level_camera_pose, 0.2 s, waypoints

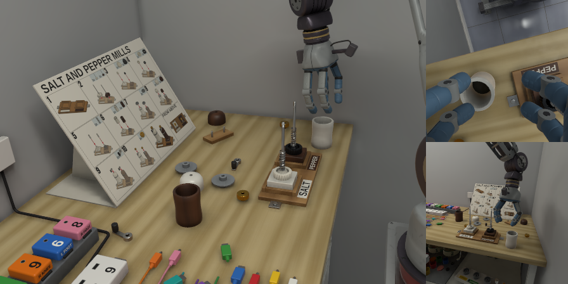R 252 395 993, 16 98 -12, -56 0 -83, 51, tips 19 -34 147, 18 33 147, -18 34 147, -18 -33 147. Base. Camera 1376, -2 44 90, 100 6 0
R563599498516598488444500417051t500500500i500500500m500500500r500500500 B500500500

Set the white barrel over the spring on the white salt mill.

R564605506503600498437500423052
